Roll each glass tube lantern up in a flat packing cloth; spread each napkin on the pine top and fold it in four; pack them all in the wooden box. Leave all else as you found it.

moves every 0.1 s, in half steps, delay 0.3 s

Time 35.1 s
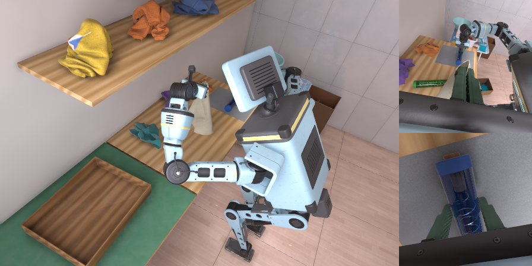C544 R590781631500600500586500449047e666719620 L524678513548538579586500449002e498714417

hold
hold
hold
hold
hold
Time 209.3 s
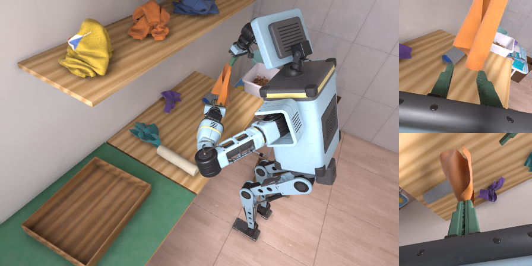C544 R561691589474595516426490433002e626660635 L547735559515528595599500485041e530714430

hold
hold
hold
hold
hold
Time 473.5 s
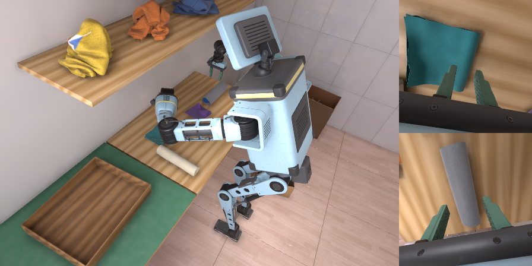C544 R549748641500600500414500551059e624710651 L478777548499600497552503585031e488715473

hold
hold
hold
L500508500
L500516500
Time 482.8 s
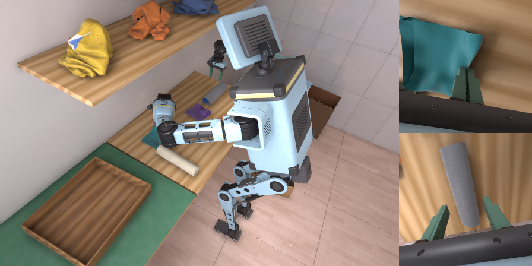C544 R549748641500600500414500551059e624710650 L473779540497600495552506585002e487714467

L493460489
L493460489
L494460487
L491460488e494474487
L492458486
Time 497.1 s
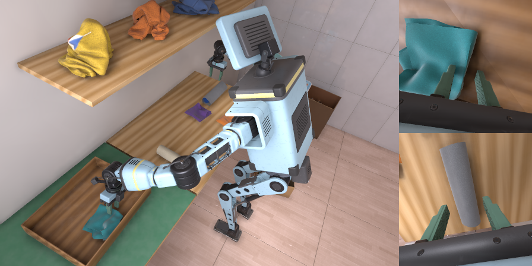C544 R549748641500600500414500551059e624710651 L431779410491598481544521587036e507699404

L503462511502500501500
L500458507502500504500
L497452505502500504500
L497448505501502505500
L497448505503502507500
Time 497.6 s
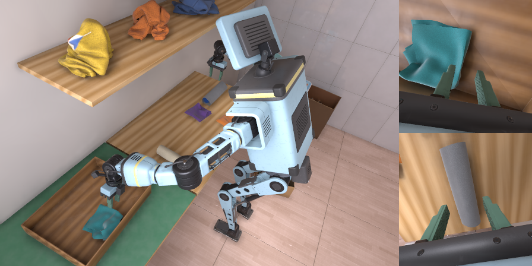C544 R549748641500600500414500551059e624710651 L432771413490598482544520587036e509697402

L496458502
L497470501502500504500
L499484502
hold
hold
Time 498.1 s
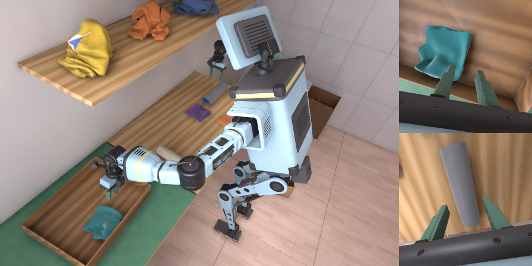C544 R549748641500600500414500551059e624710651 L431757414485598485544520588036e512693398

hold
L504500509501500498500
L508496521501502498503
L515492537502502497500
L521488550503500495500
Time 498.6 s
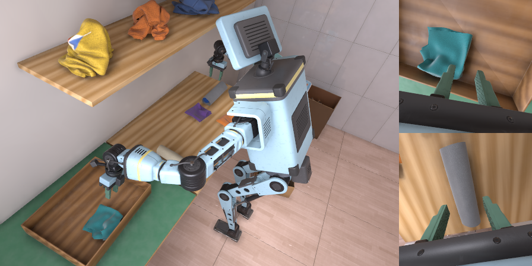C544 R549748641500600500414500551059e624710651 L431756414485598485544520588036e512692398

L530486567504500493500
L536484580506502494503
L538482588506502494500e492496505
L540482589505502491500e487494511
L540482592505502491500
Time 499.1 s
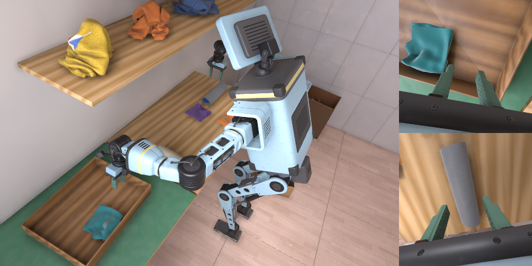C544 R549748641500600500414500551059e624710651 L438752430489599489546515588042e512692399

L542486593507502492503
L542490593506502494500
L543494591503502495500
L543498591503504495500
L543502591504504498500
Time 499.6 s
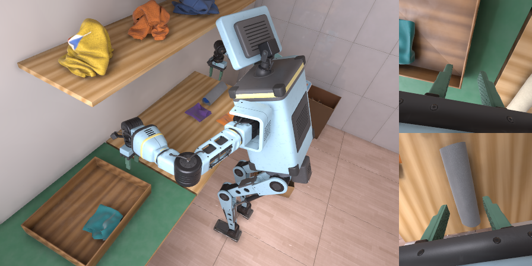C544 R549748641500600500414500551059e624710651 L448748452494600493548509587045e508692402

L543506591504504498500e469504535
L543508591502504497503e467508543
L543506591501504498500e467512548
L545508592503504499500e467510550
R500504500498500499500 L543508591
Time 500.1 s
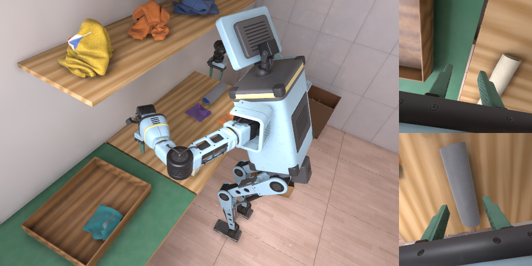C544 R549749641500600500414500551059e624710651 L461749477497600496551505586045e501694410

L544506590503502499500
L545508592503504499500
L545508592501504498500
L543506591501504498503
L544508590503504499500e478510580
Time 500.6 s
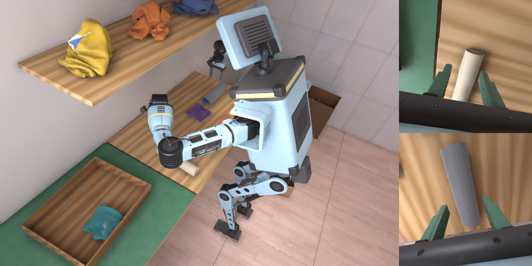C544 R549748641500600500414500551059e624710651 L473750501498600497553503584048e492698425

L546508591504504498500e482508580
L543506591504504498500e486510585
L544508590503504499500e491512585
L544510587503504499500e496512584
L545512585503504499500e502512585
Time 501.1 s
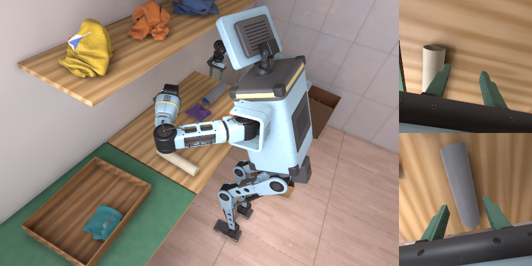C544 R549748641500600500414500552059e624710650 L485752526500600499557501582051e485701447

L544518582e506514583
L543522580503504499500e511516579
L541524576e516516575
L542526574503504499500e520518575
L541530571503504499500e522518572
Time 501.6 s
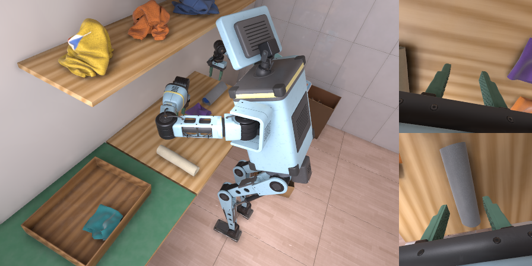C544 R549749641500600500414500552059e624710651 L498756549500600500559500581051e485705470

L541530571501504498500e526516569
L540530569503504499500e529514569
L540532566503504499500
L533530557503504499500
L528532547
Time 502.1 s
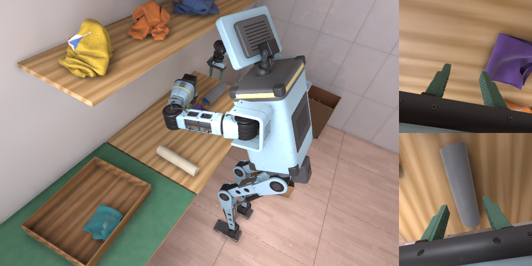C544 R549748641500600500414500552059e624710651 L509763569502600501562498578051e490709490

L525536536
L520536526
L513532517500502500500
L509528512
L508524510
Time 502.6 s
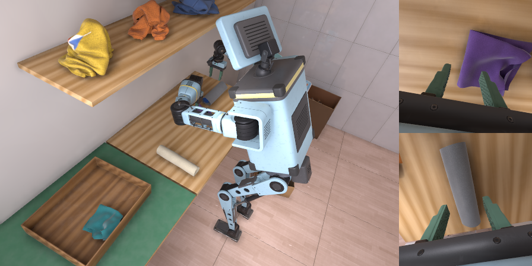C544 R549748641500600500414500552059e624710651 L517773582502600502564497577051e499714504

L506518506
L502512504
hold
hold
L500500500
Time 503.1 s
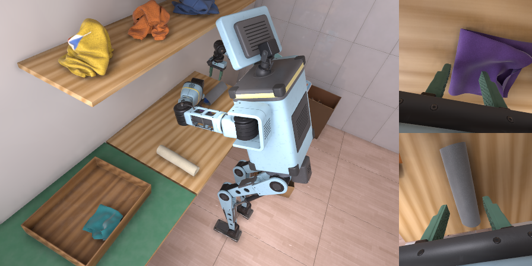C544 R549748641500600500414500551059e624710651 L519779585502600502564497576051e503718508

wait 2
L500502500
L500506500
L498510499
L499512497
L499514497
L498516499
L498514499
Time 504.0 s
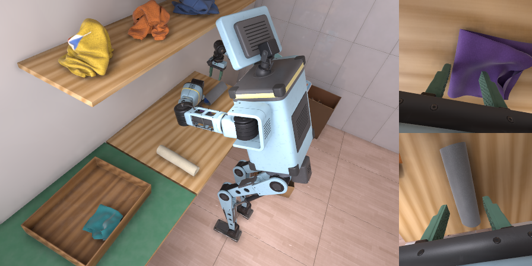C544 R549748641500600500414500552059e624710651 L519781585502600502564497576051e503718508

L500510500
L500508500
L500506500
L500506500
hold
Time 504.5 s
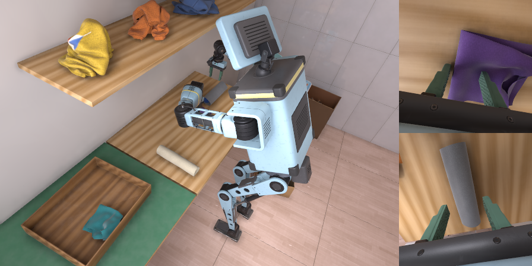C544 R549748641500600500414500552059e624710651 L519784585502600502564497576051e504720508

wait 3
R500500500
L501506498
hold
L502506501500500500496
L503506502
L505506503500500500492
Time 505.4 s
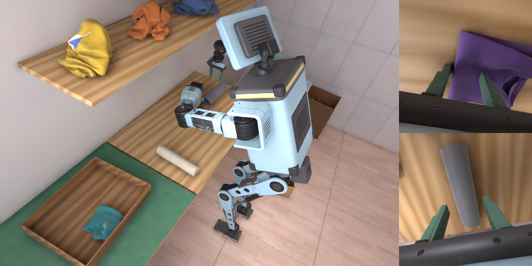C544 R549748641500600500414500551059e624710651 L519785585502600503564496576051e504721508

L504506505
L504506505498500499492
L506506506
L505506503500500500494
L505506503e502496504
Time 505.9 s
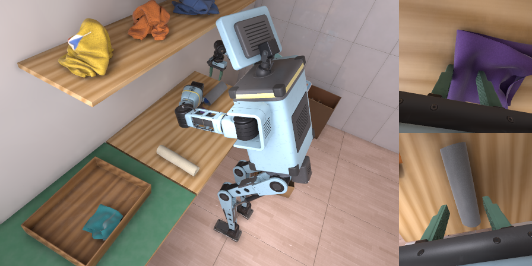C544 R549748641500600500414500552059e624710651 L520785586503600504564495576033e505721508

L503508502
hold
hold
hold
L502506501500500500494
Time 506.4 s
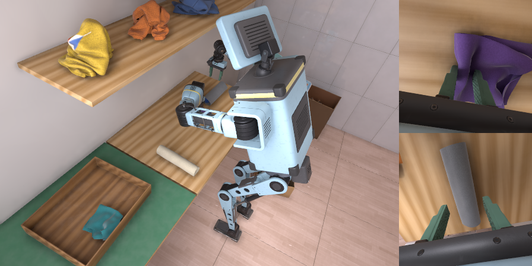C544 R549748641500600500414500552059e624710650 L521785587503600504564495576027e505720509

L504506505500500500490
L506506506
L504508505501500498491
L506508506501500498491
L504508505500500500495
L504508505500500500495
